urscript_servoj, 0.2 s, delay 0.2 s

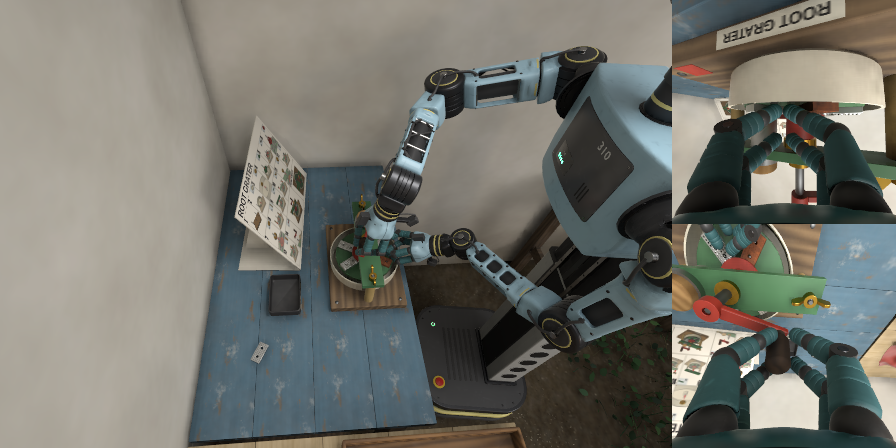R joints 73 12 -90 85 60 -78 -27, 505 26 213, 25 5 -97, -21 98 0, 11, tips 19 -14 132, 19 13 131, -19 13 131, -19 -12 131. L joints 0 1 -60 78 -62 -46 -10, 427 -74 66, 86 -20 -47, 22 98 0, 0, tips 19 7 130, 19 -10 131, -19 -10 131, -19 10 131. Torso joints 877. Base. Camera 561 535 959, 2 -61 -79, -100 -6 2
servoj([1.2766, 0.2153, -1.5685, 1.4811, 1.0536, -1.3644, -0.4721]) # right
rq_move(230) # right
set_thumb([0.019, -0.014, 0.132]) # right
set_index([0.019, 0.013, 0.131]) # right
set_middle([-0.019, 0.013, 0.131]) # right
set_ring([-0.019, -0.012, 0.131]) # right
servoj([0.0065, 0.0251, -1.0405, 1.3675, -1.0786, -0.8010, -0.1694]) # left
rq_move(255) # left
set_thumb([0.019, 0.007, 0.130]) # left
set_index([0.019, -0.010, 0.131]) # left
set_middle([-0.019, -0.010, 0.131]) # left
set_ring([-0.019, 0.010, 0.131]) # left
set_torso([0.877])
set_base([0.000, 0.000, 0.0000])

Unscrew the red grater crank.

servoj([1.2277, 0.5864, -1.6159, 2.0812, 0.9555, -1.4410, -0.2462]) # right
rq_move(237) # right
set_thumb([0.018, -0.011, 0.131]) # right
set_middle([-0.019, 0.012, 0.131]) # right
set_ring([-0.019, -0.014, 0.131]) # right
servoj([0.0081, 0.0272, -1.0397, 1.3639, -1.0794, -0.7988, -0.1670]) # left
rq_move(242) # left
set_thumb([0.019, 0.012, 0.132]) # left
set_base([0.000, 0.000, -0.0004])
